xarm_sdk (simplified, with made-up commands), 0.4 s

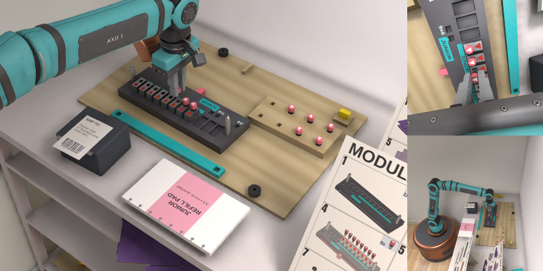R 781 -88 915, 0 0 -100, -100 9 0, 14. Camera -61 -721 1820, 59 39 -71, 55 -84 -1
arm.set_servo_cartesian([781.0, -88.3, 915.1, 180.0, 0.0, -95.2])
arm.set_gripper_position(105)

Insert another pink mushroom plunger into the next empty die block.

arm.set_servo_cartesian([781.1, -88.2, 897.8, 180.0, 0.0, -95.1])
arm.set_gripper_position(66)
